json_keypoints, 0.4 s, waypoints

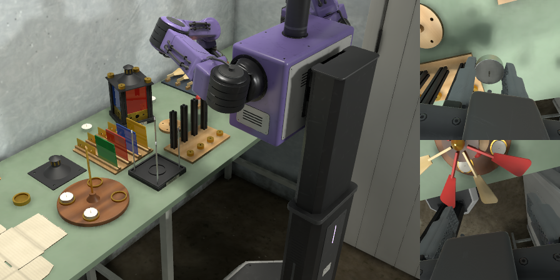R 330 -431 269, 0 0 -100, 0 -100 0, 94. L 476 -124 141, 1 0 -100, -34 -94 0, 37. Base. Camera -627 1095 986, 55 -62 -55, -74 -67 2
{"right": {"points": [330.2, -430.9, 389.4, 330.1, -373.7, 269.4, 330.1, -487.7, 269.3]}, "left": {"points": [475.3, -123.0, 260.6, 466.3, -150.4, 140.7, 485.5, -96.8, 140.5]}, "base": [0.0, 0.0, 0.000]}

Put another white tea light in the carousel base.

{"right": {"points": [329.9, -430.0, 389.9, 330.0, -373.0, 269.8, 329.9, -487.0, 269.9]}, "left": {"points": [432.7, -20.1, 324.8, 423.1, -46.0, 204.9, 442.9, 5.2, 204.8]}}
